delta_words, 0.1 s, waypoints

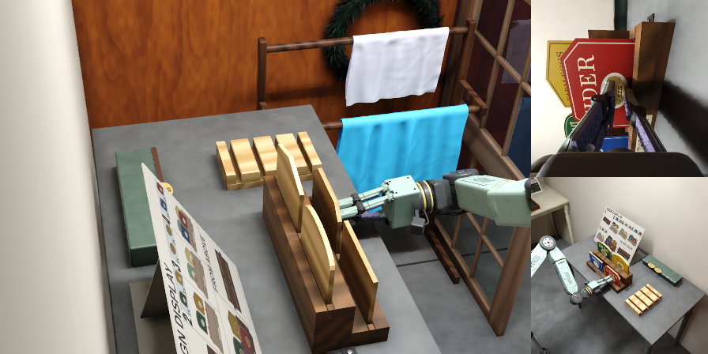R 163 950 1102, -97 9 -23, 9 100 3, 13. Base. Camera 1006, 1 62 79, 100 -2 0

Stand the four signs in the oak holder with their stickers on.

R right 2 up 5 tipaway 2 tipright 9 B500500500
